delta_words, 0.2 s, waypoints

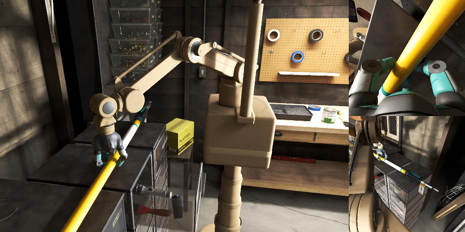R -241 495 804, 0 100 0, -99 -1 12, 35, tips 0 -34 119, 22 13 116, -22 12 116. Camera 1767, 0 37 93, 100 1 0

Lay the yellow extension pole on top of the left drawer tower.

R up 23 tipaway 0 close 15t500516492i489493492m511494493
